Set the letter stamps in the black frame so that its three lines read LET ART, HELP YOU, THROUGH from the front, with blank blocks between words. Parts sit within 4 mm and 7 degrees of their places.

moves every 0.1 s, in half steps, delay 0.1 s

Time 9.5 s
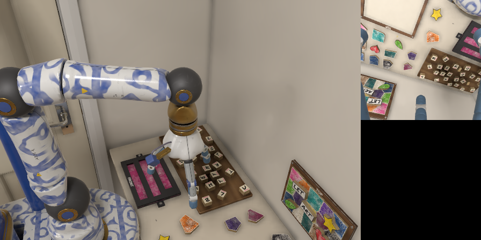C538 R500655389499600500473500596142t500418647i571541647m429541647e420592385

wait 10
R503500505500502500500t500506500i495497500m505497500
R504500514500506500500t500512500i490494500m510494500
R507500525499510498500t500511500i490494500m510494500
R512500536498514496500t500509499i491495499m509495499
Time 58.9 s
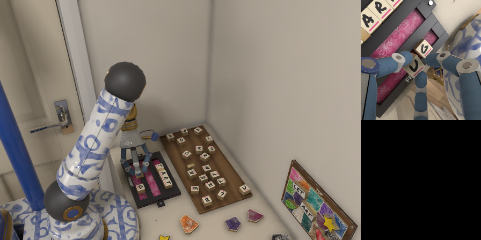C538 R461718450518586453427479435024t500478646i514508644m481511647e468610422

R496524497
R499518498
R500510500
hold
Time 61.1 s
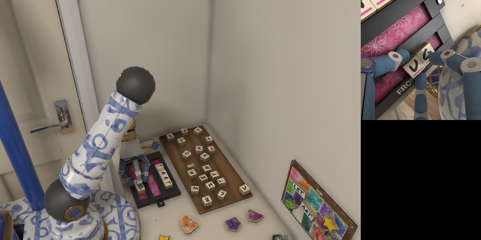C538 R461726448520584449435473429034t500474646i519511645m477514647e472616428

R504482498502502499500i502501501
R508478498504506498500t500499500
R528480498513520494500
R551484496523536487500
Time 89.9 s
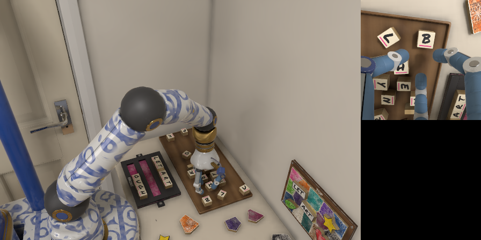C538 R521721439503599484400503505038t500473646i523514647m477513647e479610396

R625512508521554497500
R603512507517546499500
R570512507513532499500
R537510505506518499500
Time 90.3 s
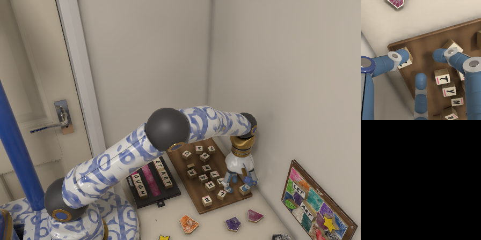C538 R546723441499600497409500542038t500473646i523514647m477513647e492623394

R514504502
hold
R500500500501500497500
hold
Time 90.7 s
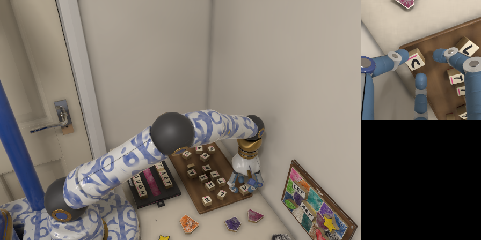C538 R549724442499600499412500547038t500473646i523514647m477513647e495626394

hold
R500504500501500502500
R500510500
R500516500
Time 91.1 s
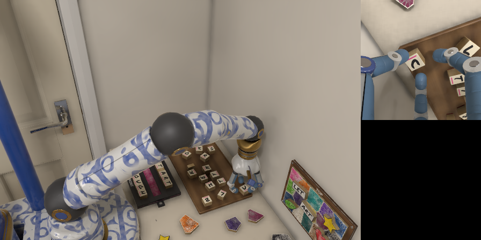C538 R549725442499600500412500547038t500473646i523514647m477513647e495626394

R498516501t500502501i497498500m503498500
R500514500t500504501i495497500m505497500
R500508500
R500504500t500502499i497498499m503498499
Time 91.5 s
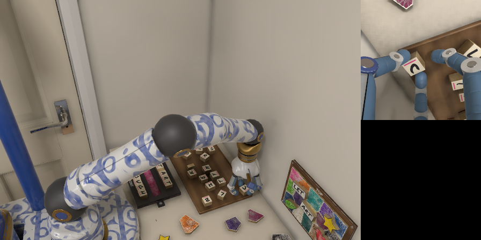C538 R549728442499600500412499547031t500476647i520512647m480512647e496628394

Rt500505498i494496497m507496497
Rm506496497
hold
hold
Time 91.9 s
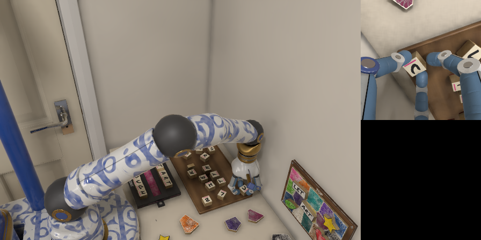C538 R549729442499600500412500547024t500477646i515508645m483512646e496628394

R500488500m503495498
R500476500
R496464500500502500500
R489458501500508500500
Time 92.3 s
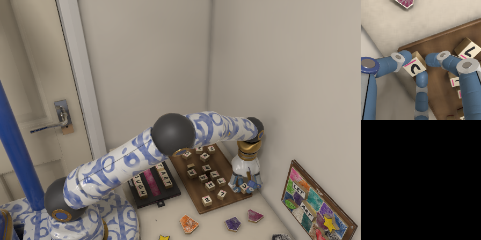C538 R549725442499600500412500547023t500477646i514508644m483512646e495627394

R465460501501524502500
R437466503501542502500
R407478504500564500500m502494498
R384492506500580500500
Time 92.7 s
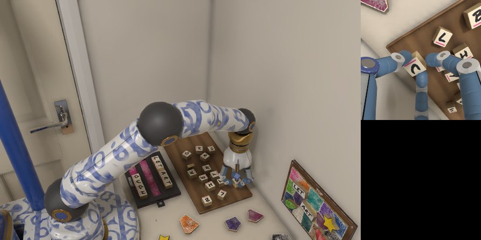C538 R536717442500600500430500572023t500477646i514508644m483511646e484615394

R373498506499588503500
R372500505500590504500
R372500505499592503500
R369500504499592503500
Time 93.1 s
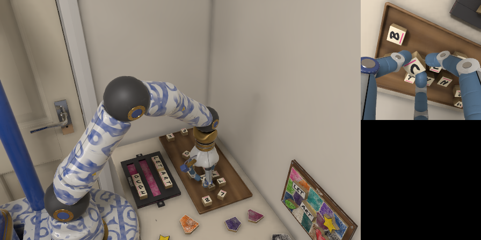C538 R512717443499600500481500598024t500477646i514508644m482511646e471605397

R368500506499590503500
R375502506499586503500
R392508504499576503500
R415516502499560503500
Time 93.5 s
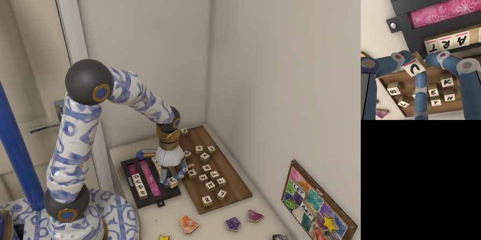C538 R485718444499600499544501590024t500477646i514508644m482511646e452596401

R446526503499538503500
R474530501501518502500
R492524502501506502500
R498518501
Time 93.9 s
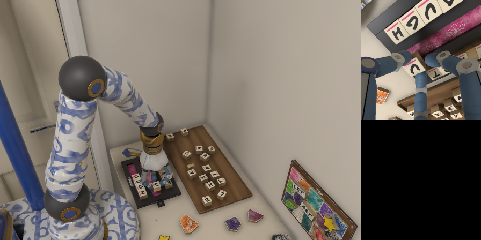C538 R475723444499600499565501576024t500477646i514508644m482511646e448596403

hold
R500502500
hold
hold
R498504501500496500500
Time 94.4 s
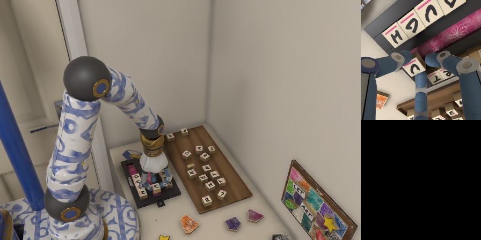C538 R475725444498600499565502576024t500477646i514508644m482511646e450596404

R498508501500494500500
R498512501
R500514500
R500510500
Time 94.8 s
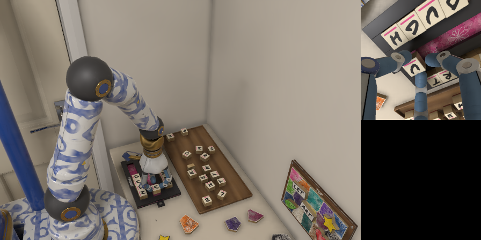C538 R475727444498600499563502578024t500477646i514508644m482511646e452597405

R500506500m502496499
R500504500t500501500m501499500
Rt500499500m499500500
Rt500498500i501501500m499500500
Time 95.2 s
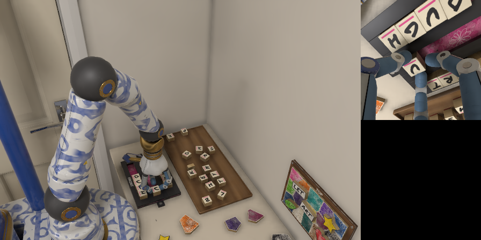C538 R475728444498600499563502578024t500477647i514508644m482511647e453598406

Rt500498500i502501500m498501500
Rt500498500i503502500
Ri502501500
Rt500500499i504502501m498501500
